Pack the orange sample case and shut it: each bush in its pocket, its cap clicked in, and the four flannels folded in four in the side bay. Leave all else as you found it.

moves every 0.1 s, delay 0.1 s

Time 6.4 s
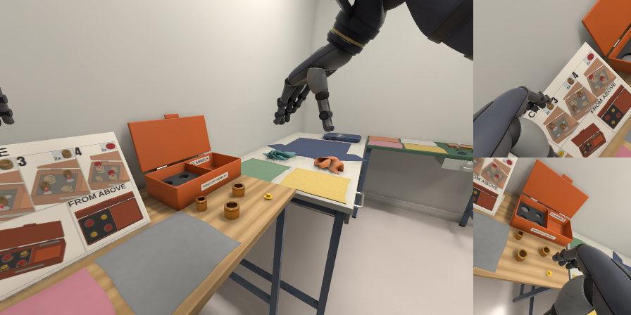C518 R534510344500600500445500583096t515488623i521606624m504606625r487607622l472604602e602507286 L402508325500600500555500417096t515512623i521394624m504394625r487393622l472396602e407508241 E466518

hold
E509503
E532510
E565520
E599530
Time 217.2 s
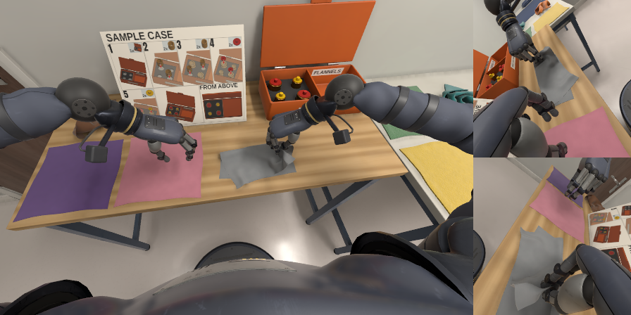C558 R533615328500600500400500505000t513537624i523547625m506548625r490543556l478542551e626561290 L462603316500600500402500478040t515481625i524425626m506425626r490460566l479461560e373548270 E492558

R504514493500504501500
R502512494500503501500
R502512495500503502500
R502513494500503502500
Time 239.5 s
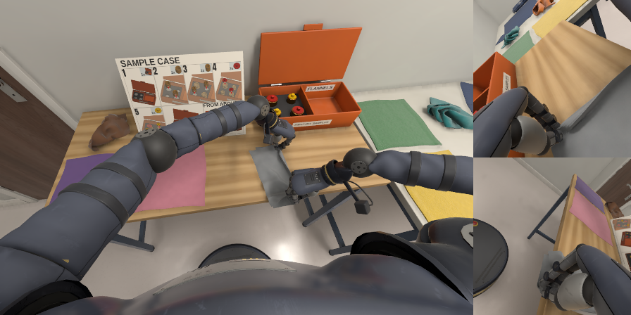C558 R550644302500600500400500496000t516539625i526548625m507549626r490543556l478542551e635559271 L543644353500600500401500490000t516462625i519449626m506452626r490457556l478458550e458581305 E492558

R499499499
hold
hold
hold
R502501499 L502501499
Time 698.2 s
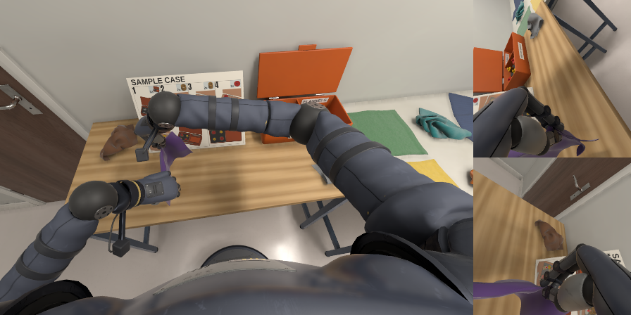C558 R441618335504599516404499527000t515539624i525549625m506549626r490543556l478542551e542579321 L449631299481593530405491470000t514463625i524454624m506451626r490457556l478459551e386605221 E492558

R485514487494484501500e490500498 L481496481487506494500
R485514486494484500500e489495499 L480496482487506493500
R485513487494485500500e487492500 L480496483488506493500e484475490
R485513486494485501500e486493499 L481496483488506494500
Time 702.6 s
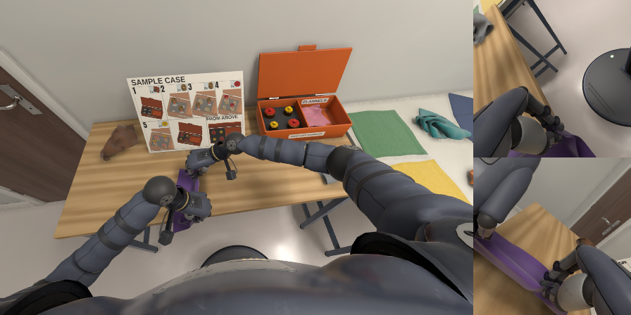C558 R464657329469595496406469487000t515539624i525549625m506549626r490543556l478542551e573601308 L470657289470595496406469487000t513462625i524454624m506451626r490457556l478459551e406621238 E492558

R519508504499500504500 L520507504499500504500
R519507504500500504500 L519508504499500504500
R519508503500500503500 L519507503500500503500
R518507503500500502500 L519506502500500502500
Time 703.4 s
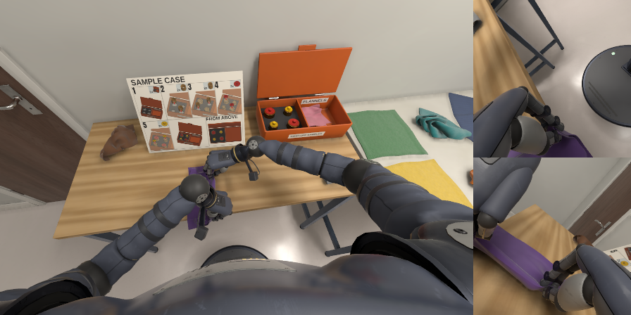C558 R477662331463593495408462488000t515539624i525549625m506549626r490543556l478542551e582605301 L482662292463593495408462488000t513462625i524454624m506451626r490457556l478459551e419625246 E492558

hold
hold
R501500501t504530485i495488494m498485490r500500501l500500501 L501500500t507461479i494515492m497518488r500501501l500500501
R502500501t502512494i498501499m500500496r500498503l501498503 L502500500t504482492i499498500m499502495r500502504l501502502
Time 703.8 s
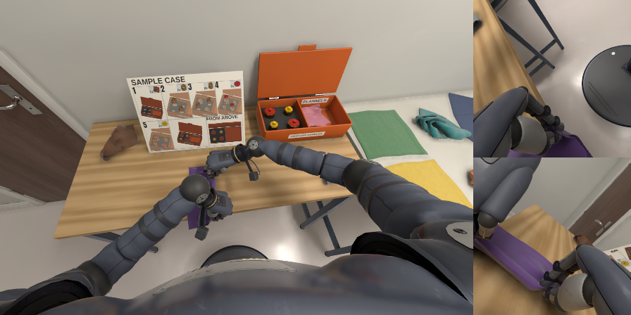C558 R477662331463593495408462488000t515539624i526548625m506549626r490543556l478542551e582605301 L483662292463593495408462488000t513462625i524454624m506451626r490457556l478459551e419625246 E492558

R502500501t500493499i499515501m500516499r500498505l501497505 L502500500t502505499i500484502m500485500r500503508l501502505
R501500500t500486500i497517501m500518499r500498508l500498504 L502500500t502513500i501481502m500481500r500501506l501502507
R501500500t500482501i498518500m499518500l500499503 L502500500t502517501i499480500m500482500r500501503
R502500500t500489501i499510500m500508500l500500502 Lt500512501i499489499m500491500r500500502
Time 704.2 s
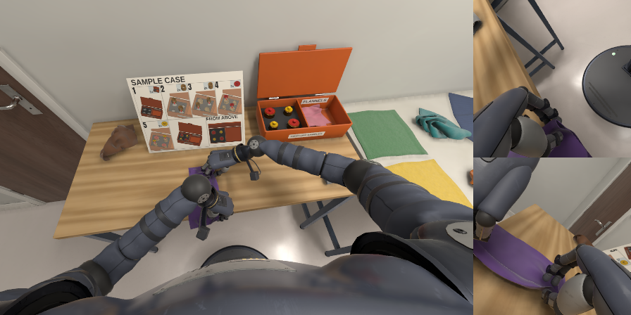C558 R478662332463593495408462488022t515528624i524565625m506567625r490540564l478539556e582605301 L484662292463593495408462488022t515471624i524435626m506433626r490459563l479461558e420625246 E492558

R502500500i500504500r500500502 L502500501t500504500i499496499m500498500r500500502l500500502
R502500500t500500501m500499500l501500502 Li500501500r500500502
R502499500t500501500i500499500r500500501 L502499500t500499500r500500502
Rl500500502 L502499500m500501500
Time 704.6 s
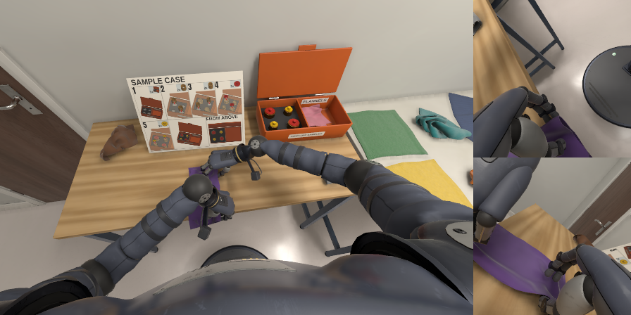C558 R479662332463593495408462488029t515525625i524569625m506569625r490540566l479539558e583605301 L484662292463593495408462488029t515475624i523431626m506431626r490460565l479461560e420626246 E492558

R501500499
hold
R500500500
hold
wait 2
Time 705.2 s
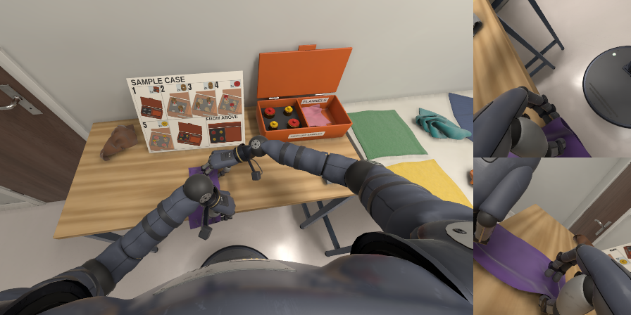C558 R479662332463593495408462488028t515525624i524569625m506569625r490540566l478539559e583605301 L485662292463593495408462488028t515475624i523432626m506432626r490460566l479461560e421626246 E492558

R502493500501500498500 L501494500501500498500
R505486500501500497500 L502487500501500497500
R510480501501501496500 L501480501501498495500
R514477500500502495500 L500477502501496493500
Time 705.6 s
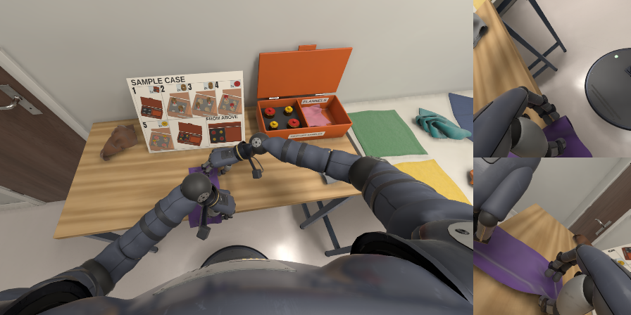C558 R481657332466594496407466488028t515525624i524569625m506569625r490540566l478539559e587601303 L485657292467594496407467486028t515475624i523432626m506432626r490460566l479461560e420625246 E492558

R521479500500506496500 L495481504502492492500
R528483500500508497500 L489486506503488492500
R531486499500509498500e533481493 L487489507503486492500
R531486499500510499500 L487490507504485492500
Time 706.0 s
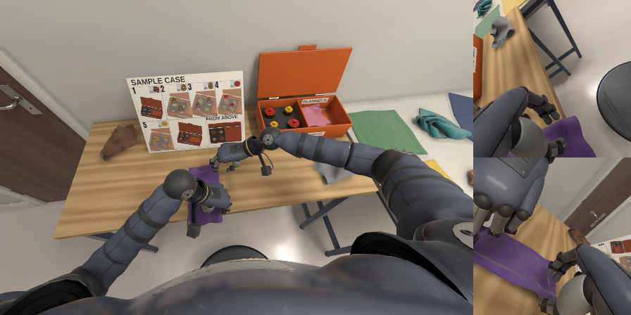C558 R492649332471596500404471498028t515525624i524569625m506569625r490540566l478539559e599593302 L482650295479598495407479471028t515475624i523432626m506432626r490460566l479461560e416625241 E492558

R531487499499510499500 L486490508504485492500
R531486499499510498500 L486490507504485492500e493499477
R530486500500509498500 L487491507503486492500e495499477
R528487500500509499500 L487491506503486492500
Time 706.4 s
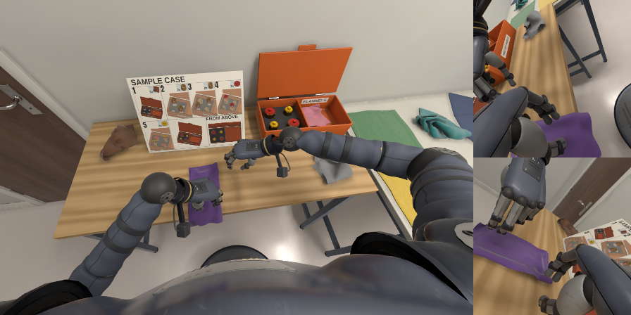C558 R506643332473596504405473512028t515525624i524569625m506569625r490540566l478539559e611585296 L477646298492600497414492450028t515475624i523432626m506432626r490460566l479461560e413624232 E492558

R524490500500508499500 L489492506503488494500
R518493499500506499500 L492495504502491495500
R510496500 L496497502
L498499501
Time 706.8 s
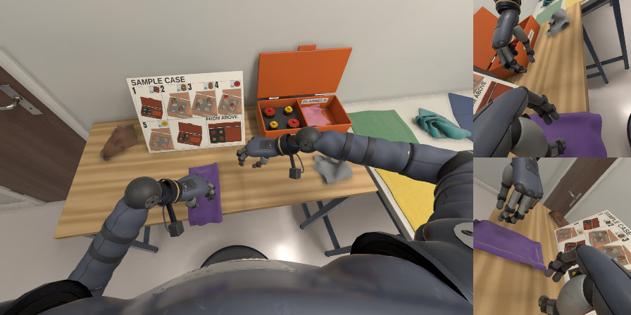C558 R513640332474596506406474520028t515525624i524569625m506569625r490540566l478539559e617581292 L474644300500600500421500439028t515475624i523432626m506432626r490460566l479461560e411624227 E492558

hold
hold
L500502498502497499500t500504500i500496500m500496500
L500503496504494497500t500512500i500488500m500488500
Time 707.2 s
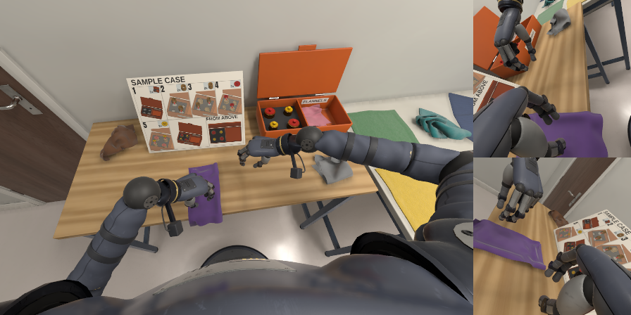C558 R513640332474597506406474520028t515525624i524569625m506569625r490540566l478539559e618581291 L474644300500600501422501438029t515475624i523431626m506431626r490460566l479461560e411623225 E492558

L500504493506491496500t500520500i500480500m500480500
L500504492508489495500t500525500i500475500m500475500
L501505492509487494500t500521500i500480500m500480500
L501506492510487494500m500488499
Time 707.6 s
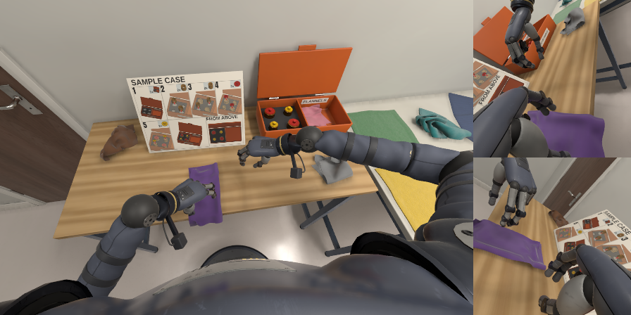C558 R514640332474597506406474520028t515525624i524569625m506569625r490540566l478539559e618581292 L474646297507599512433513427081t515501625i524404626m506405626r490460566l479461560e414622210 E492558

L500507491510486494500i500496499
L500507491509486493500
L500506491509486493500
L501507492510487494500
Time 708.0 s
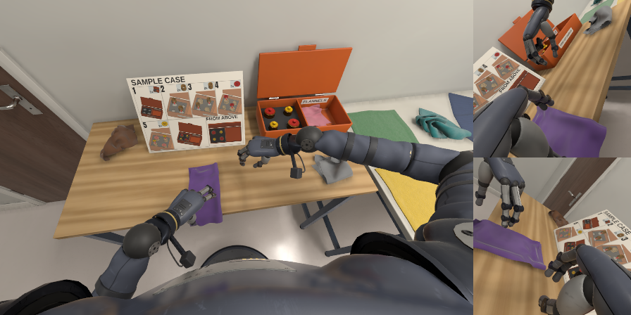C558 R513640332474597506406474520028t515525624i524569625m506569625r490540566l478539559e618581292 L474648294513595527451530418091t515506625i524401625m506400625r490460566l479461560e422617191 E492558

L501508492510487495500
L501508492510487495500
L501509492511487495500
L501510492512487496500
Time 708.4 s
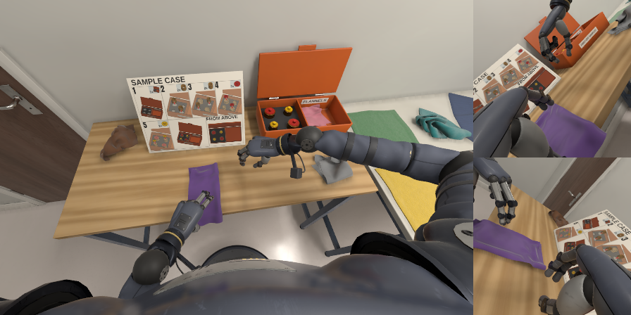C558 R513640332474597506406474520028t515525624i524569625m506569625r490540566l478539559e617581292 L474651292513589544470546416091t515506625i524400625m506400625r490460566l479461560e435610176 E492558

L501511492512487497500
L501511493512487498500
L502512494513488498500
L502513494513488498500
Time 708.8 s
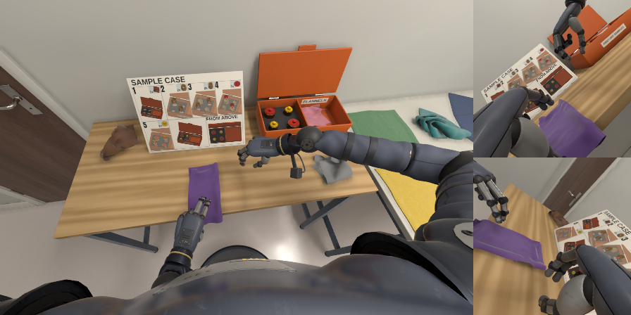C558 R513640332474597506406474520028t515525624i524569625m506569625r490540566l478539559e617581292 L475656289507579561487561422091t515506625i524400625m506400625r490460566l479461560e452603169 E492558

L501513494513488499500e530496502
L502513494513488499500e523501506
L502513494513488499500e517506509
L501514496513489499500e511510512
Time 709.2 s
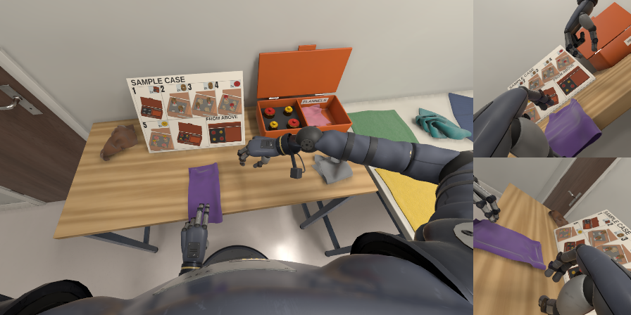C558 R513640332474597506406474520028t515525624i524569625m506569625r490540566l478539559e617581292 L475661287496566575501575434091t515506625i524400625m506400625r490460566l479461560e463603171 E492558

L500515501510491499500e504514516
L499516508507493499500e498518518
L498516513e493519519
L497514516e490518517
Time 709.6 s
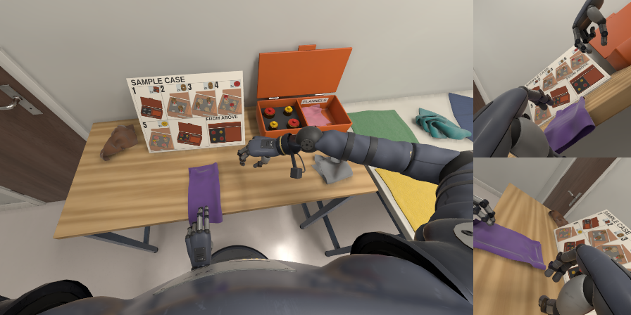C558 R513640332474597506406474520028t515525624i524569625m506569625r490540566l478539559e617581292 L475667290489557581508582443091t515506625i524400625m506400625r490460566l479461560e462610178 E492558

L497508518e489514515
L498503517e489512512
L498498516e489509510
L498496514e491507508
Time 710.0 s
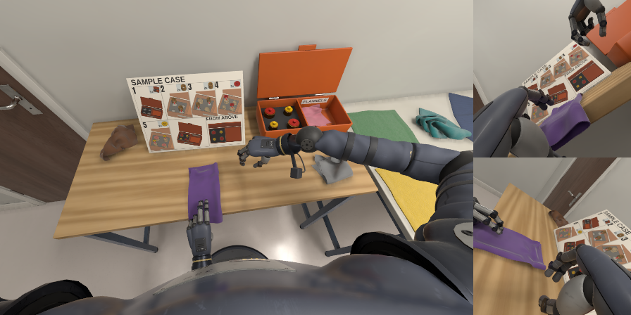C558 R513640332474597506406474520028t515525624i524569625m506569625r490540566l478539559e618581292 L474669297489557581508582443091t515506625i524400625m506400625r490460566l479461560e458616184 E492558

L499496508e495504504
hold
L500500500
hold
L500500500t500496500i500505500m500505500
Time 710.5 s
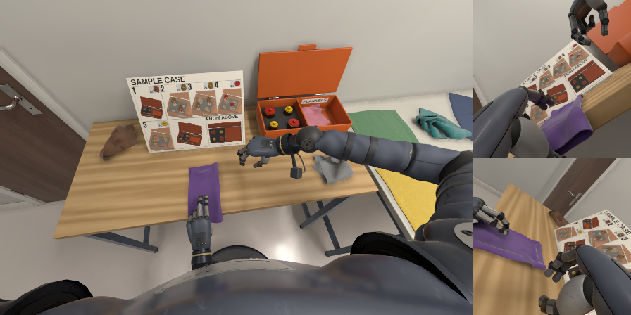C558 R513640332474597506406474520028t515525624i524569625m506569625r490540566l478539559e617581292 L473668299489557581508582443091t515506625i524400625m506400625r490460566l479461560e456616185 E492558

L500499499t500489500i500513500m500513500
L500499497t500489500i500512500e495500499
L501499496t499490499i500512500m500512500e492500500
L500499497t499490499i500512500m500512500e493500500
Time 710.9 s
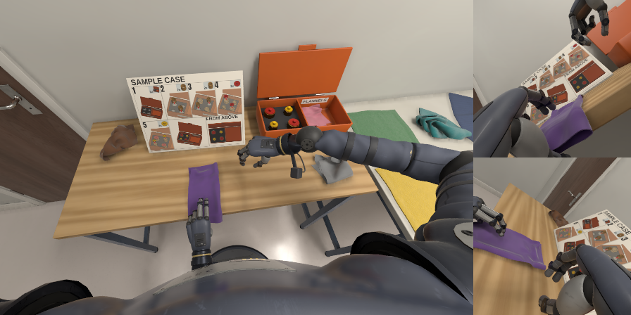C558 R513640332474597506406474520028t515525624i524569625m506569625r490540566l478539559e617581292 L474668298489557581508582443066t515495625i524414625m506413625r490460566l479461560e454616184 E492558

L500499497t500489500i500512500m500512500e496500499
L500499497t500488500i500510500m500511500
L500499497t501489500i500503500m500503500r500500499l500500499
L500498497t502473495i499510498m500509497r500500497l500500498
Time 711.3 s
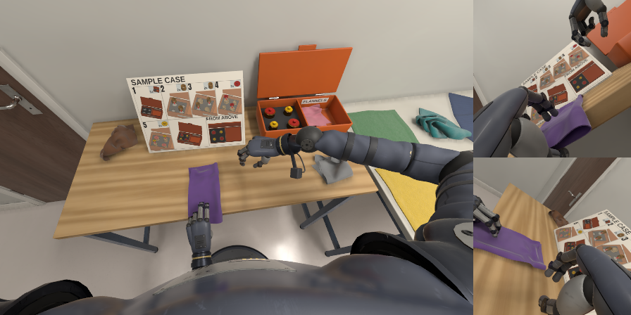C558 R513640332474597506406474520028t515525624i524569625m506569625r490540566l478539559e618581292 L474668297489558581508582443046t515488625i524426625m506426625r490460566l479461560e453616184 E492558

L501497497t503458487i498517495m499516494l501500497
L501497498t504454484i498520494m499519493r500500497
R500500500 L499497501t504465487i499514496m499513496r500500497l501499497
L499495501t499505502i502487504m501488505r500500502l500500502
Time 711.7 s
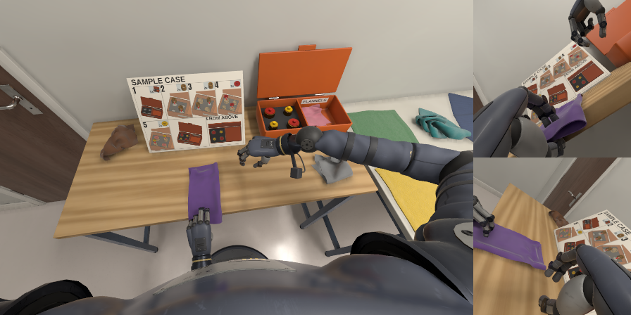C558 R513640332475597506406474520028t515525624i524569625m506569625r490540566l478539559e618581292 L474668295490558581508581443020t516475623i522440622m506440620r490460562l479461556e453615183 E492558

L500496500t499506501i502484504m501484506r500499503l500500502
L500496498t499506501i502482504m501483505l500500502
L500499497i500495500m500495501r500500502l500500502
L500500497t500501500i500502499m500502499l500500501
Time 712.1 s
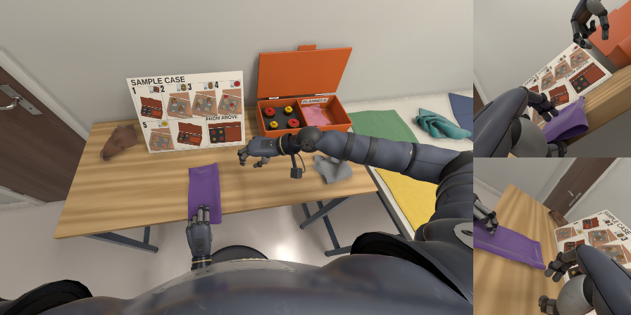C558 R513640332474597506406474520028t515525624i524569625m506569625r490540566l478539559e618581292 L474667294489557581508582443042t515481625i524423626m506424626r490459565l479461559e453615182 E492558

L500500497t500498500
L501500496i500502500
L501499496
L500498497
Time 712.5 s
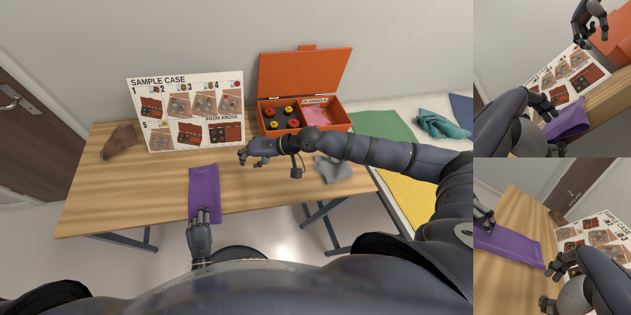C558 R513640332474597506406474520028t515525624i524569625m506569625r490540566l478539559e618581292 L474667293489557581508582443037t515479625i524427625m506427625r490460566l479461559e453614181 E492558

hold
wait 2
L500500499t500495500i500505500m500505500
L500500498
L501500498t500495500i500505500
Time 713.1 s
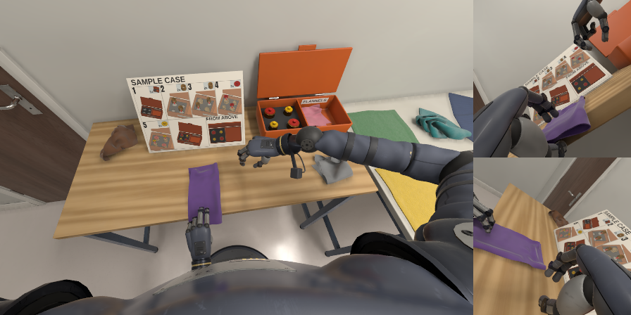C558 R513640332474597506406474520028t515525624i524569625m506569625r490540566l478539559e618581292 L474667292489557581508582443032t515477625i524430625m506430625r490460566l479461559e453614180 E492558

L501500498t500495500i500505500m500505500
L500500498t500495500i500505500m500505500
L500500497t500495500i500505500
Lt500495500i500505500m500505500
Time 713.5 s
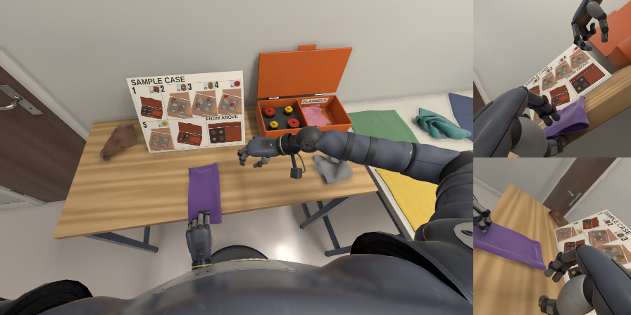C558 R513640332474597506406474520028t515525624i524569625m506569625r490540566l478539559e618581292 L474667291489557581508582443020t515471625i524436625m506436625r490460566l479461559e453613180 E492558

L500500498t500495500i500505500m500505500
L500500498t500495500i500505500m500505500
L501501498t500495500i500506500m500505500
L501501498t500495500i500506500m500505500
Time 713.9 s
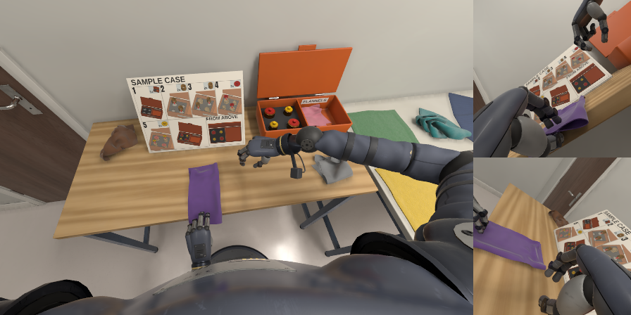C558 R513640332474597506406474520028t515525624i524569625m506569625r490540566l478539559e618581292 L474667290489557581508582443008t515465625i524442626m506441625r490460566l479461559e453613179 E492558

L500500498t500495500i500506500m500505500
Lt500495500i500506500m500505500
Lt500493500i499507499m500505500
Lt500492499i499507498m500506499
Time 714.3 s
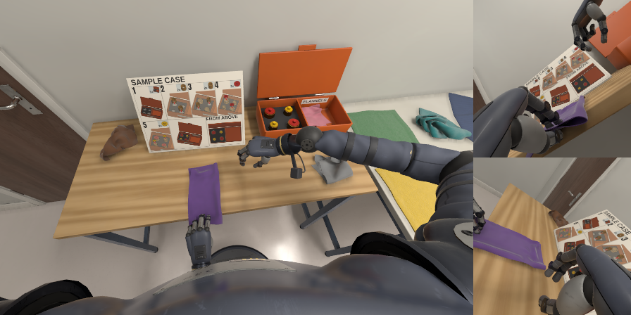C558 R513640332474597506406474520028t515525624i524569625m506569625r490540566l478539559e618581292 L475667290489557581508582443001t515462626i525447627m507445626r490460566l479461559e453613179 E492558

Lt500495499m500507499
Lt500487496i498508498m499507497
Lt502471488i495515494m498514492r500500498l500500498
Lt505456477i492522490m497520487r500500497
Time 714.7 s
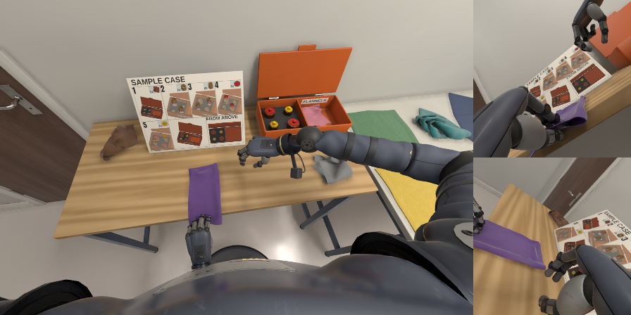C558 R513640332474597506406474520028t515525624i524569625m506569625r490540566l478539559e618581292 L475667290489557581508582443000t515462626i525449626m507447627r490460566l479461559e453613179 E492558

Lt506451472i491523488m497523485l501500497
Lr500500497
Lr500500497l501499497
hold
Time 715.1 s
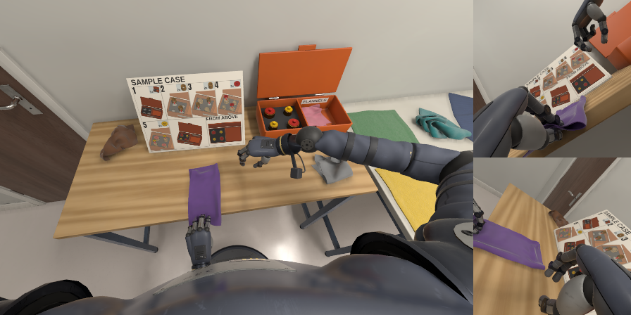C558 R513640332474597506406474520028t515525624i524569625m506569625r490540566l478539559e617581292 L475667290489557581508582443000t514460626i525449626m507447627r490460562l479461556e453613179 E492558

Lr500500497l500500498
Ll500500498
L500500499r500499497l500500498
L500496496497500500500l500499498
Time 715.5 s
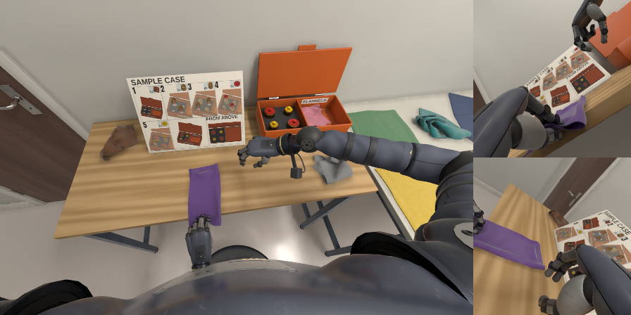C558 R513640332474597506406474520028t515525624i524569625m506569625r490540566l478539559e617581292 L475667290489557581508582443000t514460626i525449626m507447627r491460559l479460553e453613179 E492558

L501490492495500500500e498489487
L502486488493500499500r499499499l500499499e495486484
L502485487492500499500r499499499l500499499e495484482
L501484487491500499500e498482482
